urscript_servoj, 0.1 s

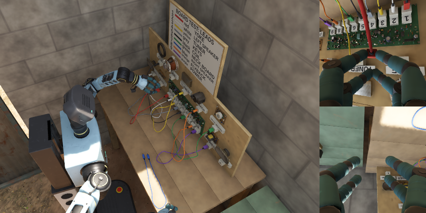R joints 67 132 -68 135 116 -46 -109, 356 -417 175, 59 19 -78, -31 95 0, 40, tips 18 -28 131, 19 28 131, -19 28 131, -19 -28 131. L joints 13 61 11 138 57 -80 -60, 491 289 250, 82 -14 -56, 17 99 -1, 10, tips 18 11 130, 19 -15 131, -19 -5 130, -19 5 130. Torso joints 617. Base. Camera 169 -757 1318, 21 63 -75, 95 -31 0
servoj([1.1753, 2.3121, -1.1836, 2.3566, 2.0219, -0.8002, -1.8984]) # right
rq_move(164) # right
set_thumb([0.018, -0.028, 0.131]) # right
set_index([0.019, 0.028, 0.131]) # right
set_middle([-0.019, 0.028, 0.131]) # right
set_ring([-0.019, -0.028, 0.131]) # right
servoj([0.2345, 1.0710, 0.1972, 2.4013, 1.0011, -1.3898, -1.0485]) # left
rq_move(232) # left
set_thumb([0.018, 0.011, 0.130]) # left
set_index([0.019, -0.015, 0.131]) # left
set_middle([-0.019, -0.005, 0.130]) # left
set_ring([-0.019, 0.005, 0.130]) # left
set_torso([0.617])
set_base([0.000, 0.000, 0.0000])

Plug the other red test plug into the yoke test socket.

set_index([0.019, 0.029, 0.131]) # right
set_ring([-0.019, -0.029, 0.132]) # right
servoj([0.2799, 1.1212, 0.1864, 2.3962, 0.9169, -1.4827, -0.8949]) # left
rq_move(255) # left
set_thumb([0.018, -0.013, 0.117]) # left
set_index([0.018, 0.025, 0.102]) # left
set_middle([-0.019, 0.030, 0.101]) # left
set_ring([-0.019, -0.031, 0.100]) # left
set_base([0.000, 0.000, -0.0002])
